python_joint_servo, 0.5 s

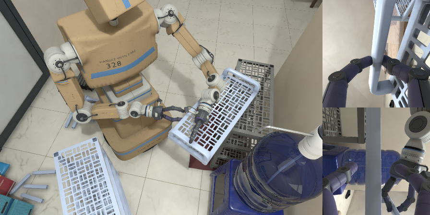R joints 27 8 -67 93 17 -8 17, 442 116 662, 67 75 0, 0 0 100, 60, tips 0 -38 146, 0 38 146. L joints 54 23 -35 79 -43 0 48, 600 49 723, 50 -84 -24, -21 15 -97, 8, tips 0 13 145, 0 -12 146. Torso joints 233. Camera 872 -267 1588, -47 29 -83, 54 84 -1
right.servo_j([0.465, 0.133, -1.164, 1.630, 0.290, -0.147, 0.297])
right.gripper.move(0.060)
right.move_thumb(0.000, -0.038, 0.146)
right.move_index(0.000, 0.038, 0.146)
left.servo_j([0.939, 0.401, -0.616, 1.374, -0.751, -0.007, 0.833])
left.gripper.move(0.008)
left.move_thumb(0.000, 0.013, 0.145)
left.move_index(0.000, -0.012, 0.146)
torso.move(0.233)

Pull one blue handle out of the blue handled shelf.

right.servo_j([0.575, -0.059, -1.132, 1.342, 0.246, -0.091, 0.333])
right.move_thumb(0.000, -0.039, 0.147)
left.servo_j([0.942, 0.401, -0.617, 1.374, -0.755, -0.009, 0.837])
left.gripper.move(0.000)
left.move_thumb(0.000, -0.010, 0.132)
left.move_index(0.000, 0.017, 0.130)
